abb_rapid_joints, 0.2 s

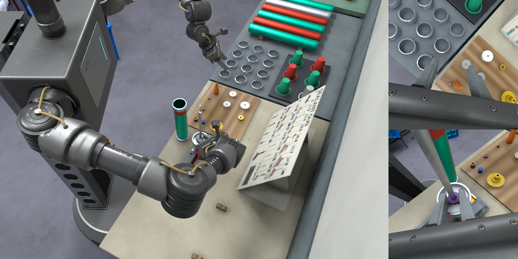R joints 81 24 -112 86 -36 40 -144, 453 -44 132, -45 65 -61, 82 57 0, 21. L joints 72 57 -87 118 -65 -45 -34, 545 350 157, 57 5 -82, 9 -100 0, 53. Torso joints 721. Base. Camera 472 -694 1109, -4 58 -82, 100 4 -2
T_ROB_R: MoveAbsJ [81.1,24.3,-112.0,86.0,-35.9,39.6,-144.2], vmax, fine, tool0;
T_ROB_R: g_MoveTo 21.0;
T_ROB_L: MoveAbsJ [72.3,56.6,-86.6,118.1,-65.0,-45.0,-34.4], vmax, fine, tool0;
T_ROB_L: g_MoveTo 53.4;
Set_torso [720.8];
Set_base [0.0,0.0,0.0];

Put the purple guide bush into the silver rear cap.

T_ROB_R: MoveAbsJ [80.9,24.1,-112.2,85.5,-35.8,39.7,-144.5], vmax, fine, tool0;
T_ROB_R: g_MoveTo 36.0;
T_ROB_L: MoveAbsJ [72.2,56.6,-86.6,118.0,-64.9,-45.0,-34.5], vmax, fine, tool0;
